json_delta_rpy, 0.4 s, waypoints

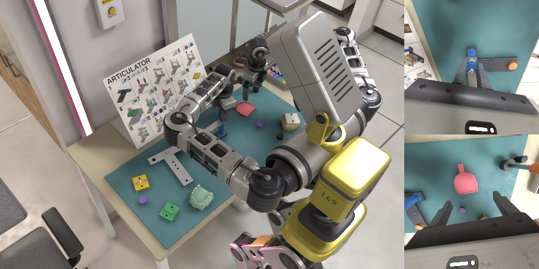R 462 -214 116, 0 0 -100, 17 -99 0, 94. L 439 -20 125, 0 0 -100, -96 29 0, 23. Base. Camera -203 657 1138, 48 -43 -77, -67 -74 -1

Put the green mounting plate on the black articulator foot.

{"right": {"position": {"x": -0.1, "y": 0.2, "z": -0.4}}, "left": {"position": {"x": -0.3, "y": 1.4, "z": -0.1}, "rotation": {"roll": 0.4, "pitch": -0.1, "yaw": -52.2}, "grip": 0.00}}
